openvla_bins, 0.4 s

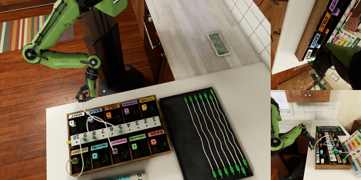R -294 46 919, -83 53 17, 56 81 19, 0, tips 15 37 124, 16 59 126, 7 45 63, -10 43 56. Base. Camera 1934, -2 -43 -90

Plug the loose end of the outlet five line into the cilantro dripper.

161 179 87 96 165 109 0 128 128 128 128 128 128 128 128 128 128 128 128 128 128 128
